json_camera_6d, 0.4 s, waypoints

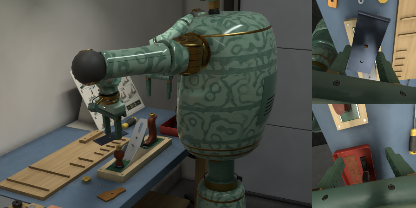R 11 -39 1947, -1 96 30, -90 -14 42, 80. L -147 101 1594, 5 91 41, -68 -27 69, 49. Base. Camera 1616, 0 -95 -30
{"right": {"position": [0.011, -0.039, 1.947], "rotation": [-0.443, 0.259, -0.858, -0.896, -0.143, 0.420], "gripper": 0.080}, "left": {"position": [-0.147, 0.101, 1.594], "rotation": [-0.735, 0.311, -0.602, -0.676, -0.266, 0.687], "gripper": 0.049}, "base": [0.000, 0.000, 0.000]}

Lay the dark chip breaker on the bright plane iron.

{"right": {"position": [0.012, -0.039, 1.948], "rotation": [-0.443, 0.259, -0.858, -0.896, -0.144, 0.420], "gripper": 0.080}, "left": {"position": [-0.099, 0.067, 1.686], "rotation": [-0.503, 0.691, -0.519, -0.834, -0.233, 0.499], "gripper": 0.039}, "base": [0.000, 0.000, 0.000]}
